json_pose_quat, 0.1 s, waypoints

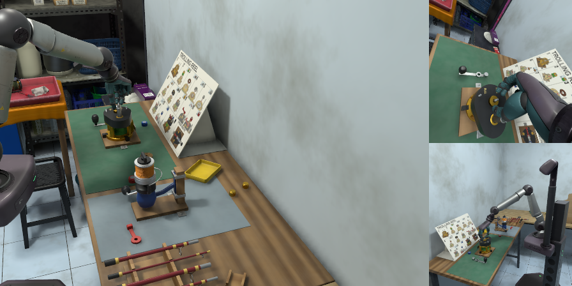R 365 434 145, 1 0 -100, 25 97 0, 31, tips 14 24 124, 23 70 126, 7 70 125, -10 40 66, -22 39 59. Base. Camera 639 -1053 794, 5 88 -48, 100 -5 3
{"arm": {"position": [0.365, 0.434, 0.145], "rotation": [0.004, 0.125, 0.992, 0.000], "gripper": 0.031, "thumb": [0.014, 0.024, 0.124], "index": [0.023, 0.070, 0.126], "middle": [0.007, 0.070, 0.125], "ring": [-0.010, 0.040, 0.066], "little": [-0.022, 0.039, 0.059]}, "base": [0.000, 0.000, 0.000]}

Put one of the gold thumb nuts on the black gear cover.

{"arm": {"position": [0.365, 0.434, 0.165], "rotation": [0.001, 0.121, 0.993, -0.001], "middle": [0.007, 0.069, 0.125], "little": [-0.021, 0.039, 0.060]}}
